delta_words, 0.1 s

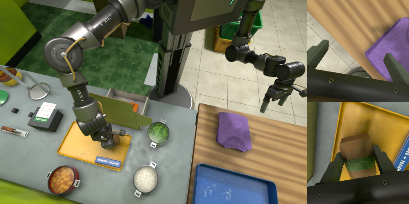R -195 801 185, 7 100 2, 26 1 -97, 58. L 640 683 336, 15 91 -40, -93 0 -36, 110. Base. Camera 850, 2 89 46, 100 -3 0

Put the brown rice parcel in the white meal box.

R left 21 up 24 away 1 cw 4 close 2 L away 1 B500500500
